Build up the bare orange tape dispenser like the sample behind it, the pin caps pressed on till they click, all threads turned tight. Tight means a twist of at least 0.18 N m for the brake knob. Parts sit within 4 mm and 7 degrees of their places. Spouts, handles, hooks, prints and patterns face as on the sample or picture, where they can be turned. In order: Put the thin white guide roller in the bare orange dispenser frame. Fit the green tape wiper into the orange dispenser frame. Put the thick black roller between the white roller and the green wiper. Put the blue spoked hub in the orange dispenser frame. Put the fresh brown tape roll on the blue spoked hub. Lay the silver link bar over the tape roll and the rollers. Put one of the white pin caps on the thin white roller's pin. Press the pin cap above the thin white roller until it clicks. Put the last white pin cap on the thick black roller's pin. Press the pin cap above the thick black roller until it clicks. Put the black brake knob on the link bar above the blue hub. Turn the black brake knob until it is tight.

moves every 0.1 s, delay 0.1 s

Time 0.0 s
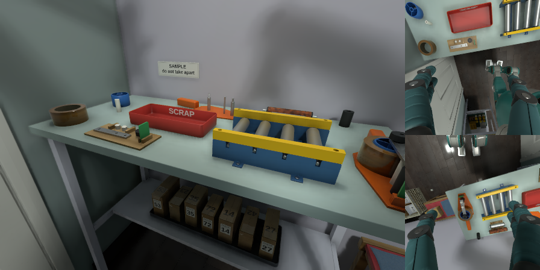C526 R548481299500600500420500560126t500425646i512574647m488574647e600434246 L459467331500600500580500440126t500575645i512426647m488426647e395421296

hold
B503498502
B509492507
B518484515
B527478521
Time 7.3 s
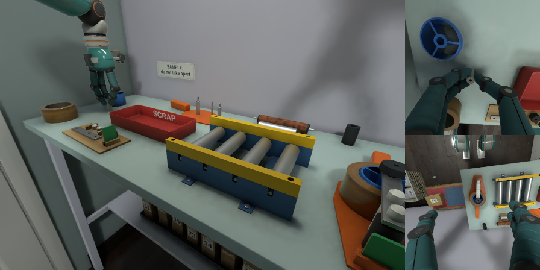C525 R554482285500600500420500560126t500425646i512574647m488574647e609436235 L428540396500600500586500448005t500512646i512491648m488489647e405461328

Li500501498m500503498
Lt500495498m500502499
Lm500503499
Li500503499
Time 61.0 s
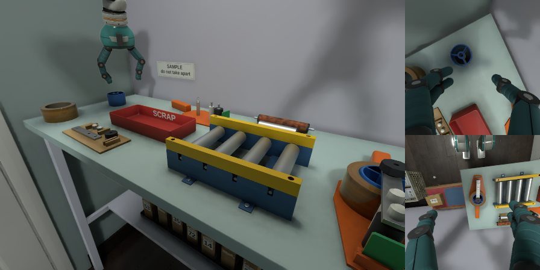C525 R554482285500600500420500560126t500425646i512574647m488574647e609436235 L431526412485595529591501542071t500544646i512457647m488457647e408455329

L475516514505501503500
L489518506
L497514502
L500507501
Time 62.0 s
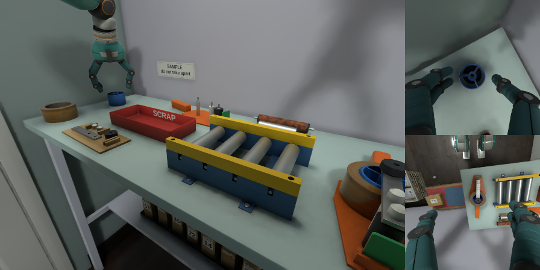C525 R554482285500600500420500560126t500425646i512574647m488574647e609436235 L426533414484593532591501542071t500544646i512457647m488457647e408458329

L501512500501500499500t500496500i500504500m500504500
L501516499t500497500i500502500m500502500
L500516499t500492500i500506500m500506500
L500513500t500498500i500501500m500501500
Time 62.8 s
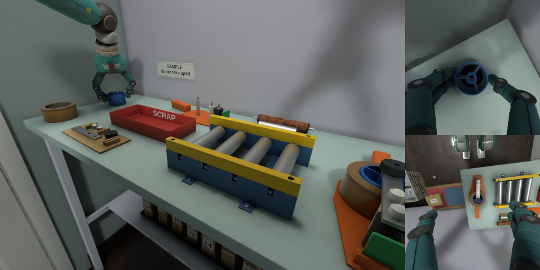C525 R554482285500600500420500560126t500425646i512574647m488574647e609436235 L427541414485593533591500542059t500538645i512462647m488462647e408461330

Lt500495500i500505500m500505500
Li500505500m500505500
Lt500501500i500500501m500501500
Lt500494499i500504500m500504500
Lt500488498i500508499m500508499
Lt500483496i500512497m500512498
hold
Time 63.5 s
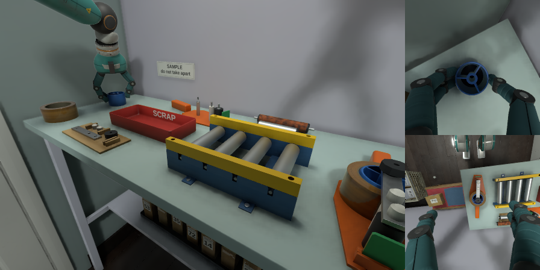C525 R554482285500600500420500560126t500425646i512574647m488574647e609436235 L427541414485593533591500542051t500533645i512466647m488466647e408461330

Lt500484496i500513497m500513497
hold
hold
L500490499t500484496i500513498m500513498
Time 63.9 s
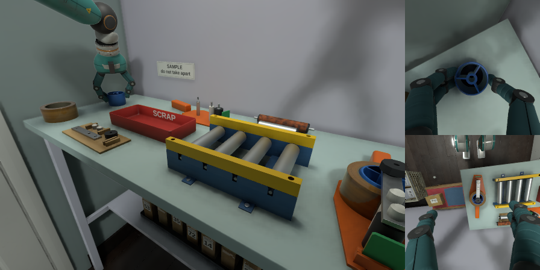C525 R554482285500600500420500560126t500425646i512574647m488574647e609436235 L427541414485593533591500542050t500533645i512466646m488466646e408461330

L500478499
L502464499
L506457497500501500500
L518461492500502500500
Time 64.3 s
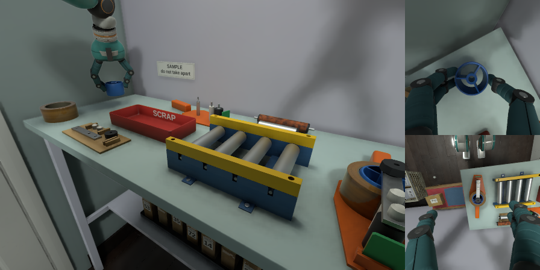C525 R554482285500600500420500560126t500425646i512574647m488574647e609436235 L428527414485593533591500541050t500533645i512466647m488466647e406455328

L532472486499503500500
L541485482499504500500
L545495480499505500500
L546500479499505500500
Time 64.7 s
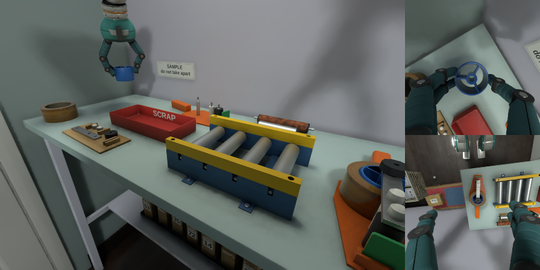C525 R554482285500600500420500560126t500425646i512574647m488574647e609436235 L447519405487593533594501535050t500533645i512466647m488466647e407453328

L546500480500505499500e510501507
L546500480500505499500
L546500479499504500500
L546501479499504500500
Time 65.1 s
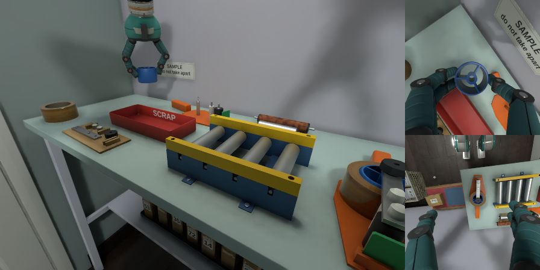C525 R554482285500600500420500560126t500425646i512574647m488574647e609435235 L465519397490594534596500529050t500533645i512466647m488466647e412455331

L547500480499505500500
L547500479499505500500
L546501479500505499500
L544504480500504499500
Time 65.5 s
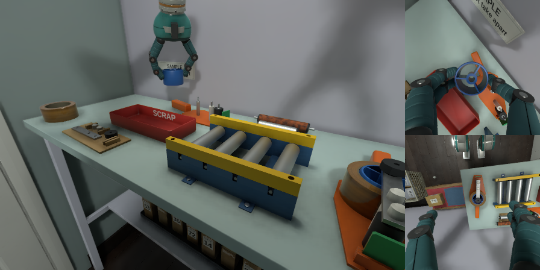C525 R554482285500600500420500560126t500425646i512574647m488574647e609435235 L486519388493594534598500522050t500533645i512466647m488466647e422460337

L540507483500504500500
L527512488
L513515494499501500500
L505512498
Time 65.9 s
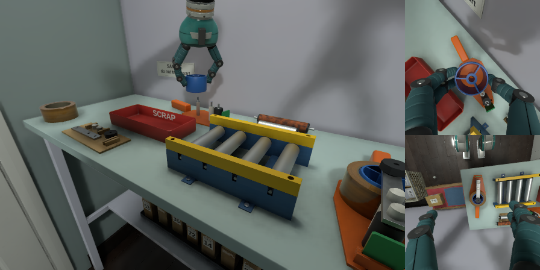C525 R553482284500600500421500561126t500425646i512574647m488574647e607436234 L498525382494594534599500517050t500533645i512466647m488466647e429465340

L501507500
hold
hold
hold
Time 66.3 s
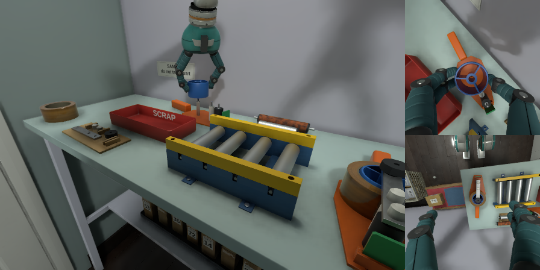C525 R554482285500600500420500560126t500425646i512574647m488574647e609436235 L498526382494594534598500518050t500533645i512466647m488466647e430465340

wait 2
L500501500
L499504500
L499508500
L500510500
L501509500
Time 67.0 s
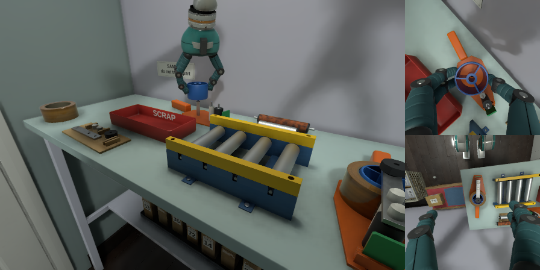C525 R554482285500600500420500560126t500425646i512574647m488574647e609436235 L498528382494594534598500518050t500533645i512466647m488466647e430466340

L500506500
L499503500
hold
L500500500
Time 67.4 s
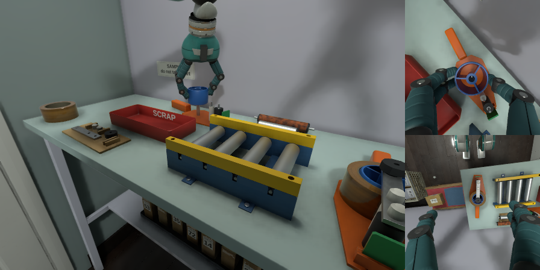C525 R554482285500600500420500560126t500425646i512574647m488574647e609436235 L498530382494594534598500518050t500533645i512466647m488466647e430467340

hold
L500501500
L500506500
L500512500
L500516500
L500517500e501504500
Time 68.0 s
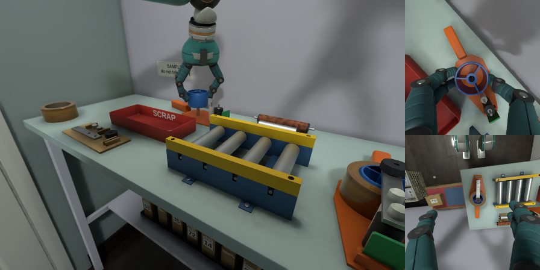C525 R554482285500600500420500560126t500425646i512574647m488574647e609436235 L498535382494594534598500518050t500533645i512466647m488466647e431469340

L500514500e501503500
L500509500t500488498i500509499m500510498e500501500
L500506500t500496500i500503500m500503500e500502500
Lt500501500i500499500m500499500
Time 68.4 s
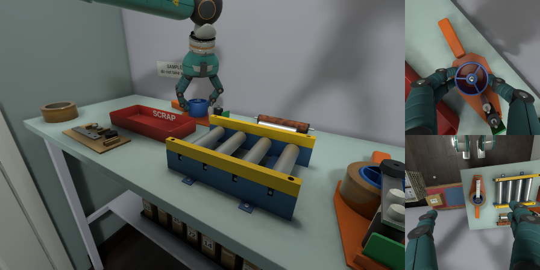C525 R554482285500600500420500560126t500425646i512574647m488574647e609436235 L498540382494594533598500518050t500533645i512466647m488466647e431470340

Lt500502500i500498500m500498500
Lt500503500i500497500m500497500
Lt500504500i500496500m500496500
Lt500505500i500496500m500496500
Li500498500m500498500
Lt500502500m500499500
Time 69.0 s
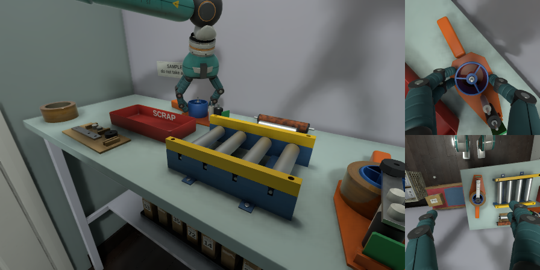C525 R554482285500600500420500560126t500425646i512574647m488574647e609436235 L498540382494594533598500518062t500540646i512461647m488461647e431470340

hold
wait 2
L500489500
L499477500t500504500i500496500m500496500
L493467499499500500500t500512500i500487500m500487500
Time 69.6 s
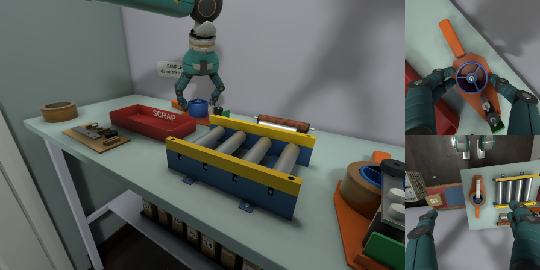C525 R554482285500600500420500560126t500425646i512574647m488574647e609436235 L498533382494594533598500518066t500542646i512459647m488459647e430468340

L483464499498500500500t500517500i500483500m500483500
L467473500497501499500
L454488499495501499500
L447496499494500499500
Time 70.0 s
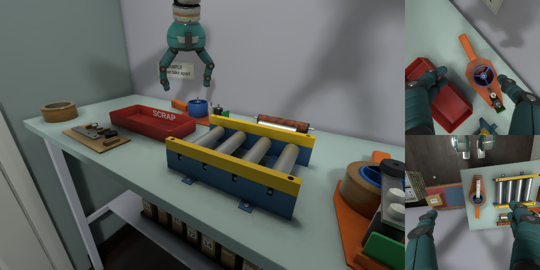C525 R553482284500600500421500561126t500425646i512574647m488574647e607436234 L481524381496596528599500516096t500557646i512444647m488444647e418460336

L446499500495500499500
L447500500495501499500
L447500499494501500500
L446500499494500500500
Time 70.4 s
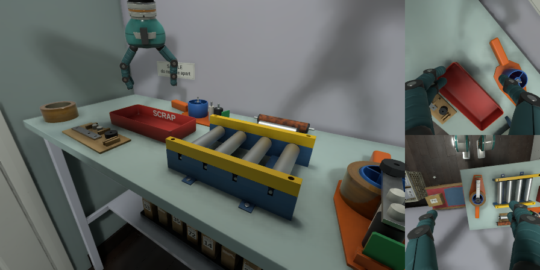C525 R554482285500600500420500560126t500425646i512574647m488574647e609436235 L458524381497598520599500516097t500558646i512444647m488444647e404450325

L447500499495500499500
L447500500495501499500
L446499500495501499500
L447500499495500499500
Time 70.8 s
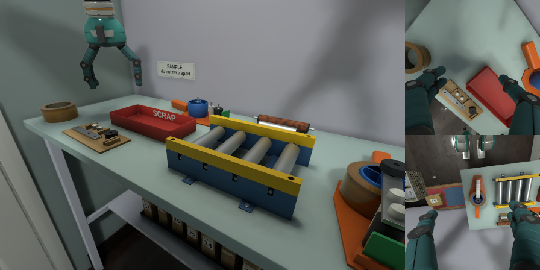C525 R554482285500600500420500560126t500425646i512574647m488574647e609436235 L434524381498599512599500516097t500558646i512444647m488444647e398440315

L447500499495500499500
L447500500494501499500e493495489
L447501500494501499500
L450507499495501500500
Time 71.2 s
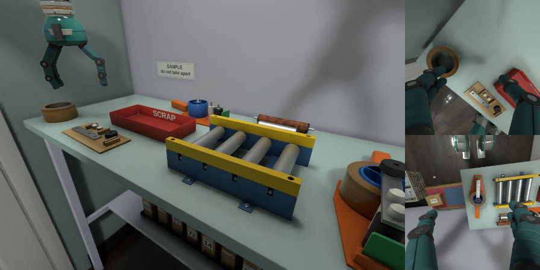C525 R554482285500600500420500560126t500425646i512574647m488574647e609436235 L410525380500600504599499515097t500558646i512444647m488444647e395437311

L455513499496501500500
L471518500497500500500
L486520500
L496515500
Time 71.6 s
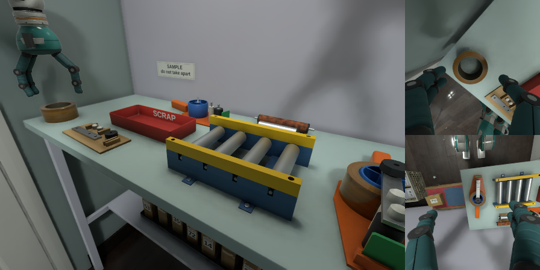C525 R554482285500600500420500560126t500425646i512574647m488574647e609436235 L400532380500600500599500515097t500558646i512444647m488444647e395440313

L499508500
hold
hold
L501500500
hold
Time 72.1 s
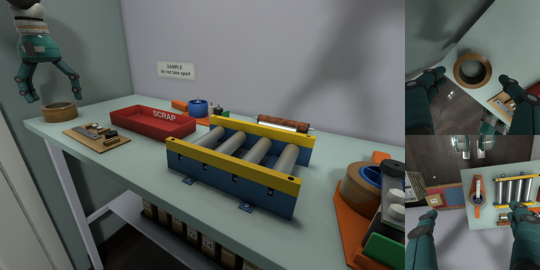C525 R554482285500600500420500560126t500425646i512574647m488574647e609436235 L399534380500600500599500515097t500558646i512444647m488444647e396440313

hold
hold
L500506500
L500512500t500495500i500504500m500504500
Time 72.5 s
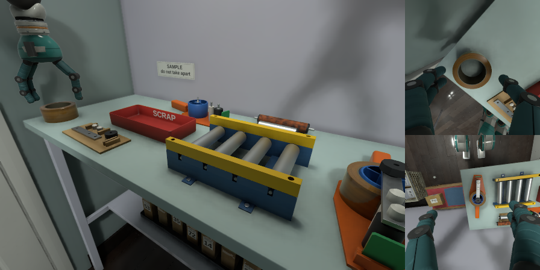C525 R554482285500600500420500560126t500425646i512574647m488574647e609436235 L399535380500600500599500515097t500558646i512444647m488444647e396441314

L501515500499500500500i500502500m500502500
L501515501t500489501i500506501m500506501
L500512500t500499500i500501500m500501500
L500508500t500494500i500506500m500506500
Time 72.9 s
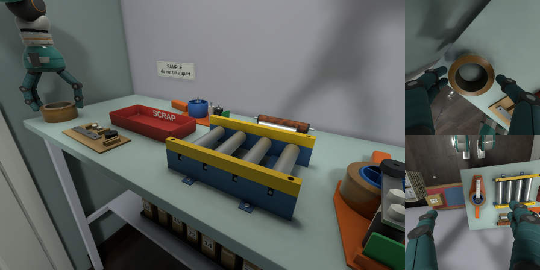C525 R554482285500600500420500560126t500425646i512574647m488574647e609436235 L400541380500600499599500515085t500550646i512448647m488448647e397444316

L500504500t500503499i500500499m500500499
Lt500497500i500504500m500504500
Lt500504500i500498500m500498500
Lt500498500i500504500m500504500
Lt500497500i500504500m500505500
Lm500504500
Lt500500499i500505500m500505500
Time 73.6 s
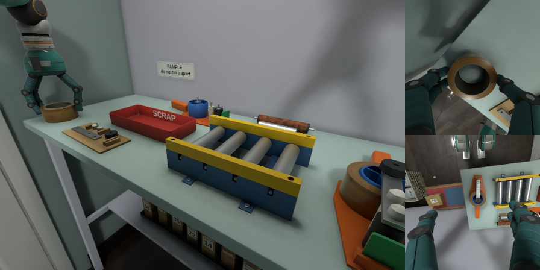C525 R554482285500600500420500560126t500425646i512574647m488574647e609436235 L400542380500600499599500515079t500549646i512453647m488452647e397444316

Lt500499500i500502500m500502500
Lt500491500i500507500m500507500
Lt500482499i500510499m500511499
Lt500480498i500513499m500513499
Lt500480498i500515499m500516499
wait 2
L500488500
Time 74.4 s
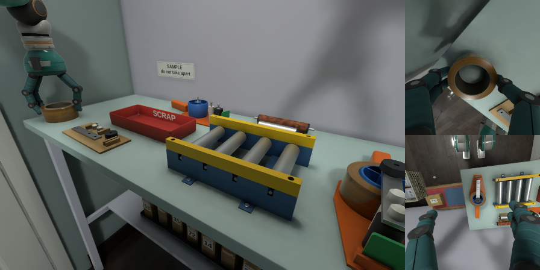C525 R554482285500600500420500560126t500425646i512574647m488574647e609436235 L400542380500600499599500515076t500547645i512455647m488454647e397444316

L501475500
L504461500
L510454499
L526461500
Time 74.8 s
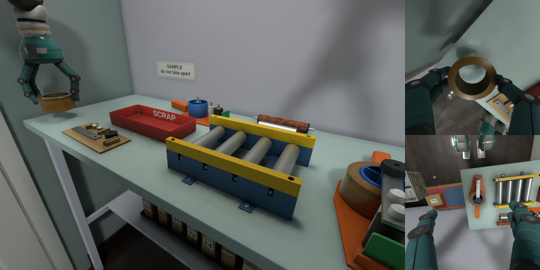C525 R553482284500600500421500561126t500425646i512574647m488574647e607436234 L401527380500600500599500515076t500547645i512455647m488454647e394439312

L542475501
L551489502
L554497502
L555500501
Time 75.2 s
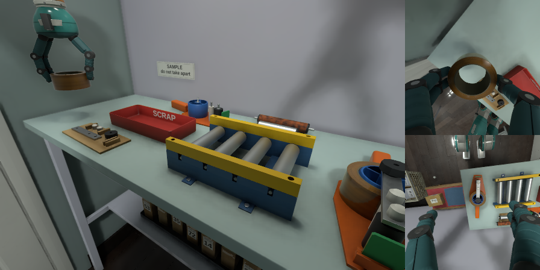C525 R554482285500600500420500560126t500425646i512574647m488574647e609436235 L422520381500600500599501515076t500547645i512455647m488454647e397439314

L555500501
L555500502501500499500
L554500502
L554500501500499499500
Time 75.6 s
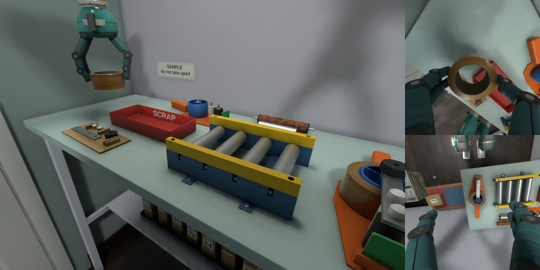C525 R554482285500600500420500560126t500425646i512574647m488574647e609436235 L444520381500600501599500515076t500547645i512455647m488454647e402447322

L555500501e525518524
L555500502e529517524
L555499502
L554501501
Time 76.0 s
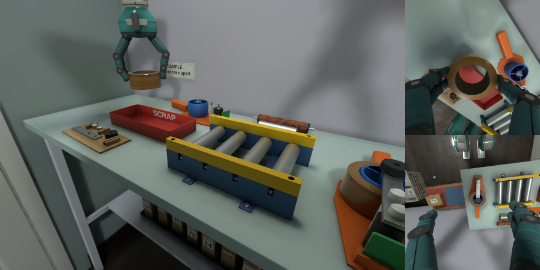C525 R554482285500600500420500560126t500425646i512574647m488574647e609435235 L468519382501600501599499516076t500547645i512455647m488454647e414455333

L554501501
L552506501
L546512501
L530518501
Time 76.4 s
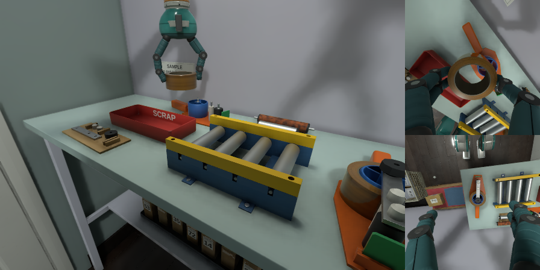C525 R554482285500600500420500560126t500425646i512574647m488574647e609436235 L494522383500600501599499516076t500547645i512455647m488454647e431463340

L514520501501499499500
L504516500
L500508500
L500503500
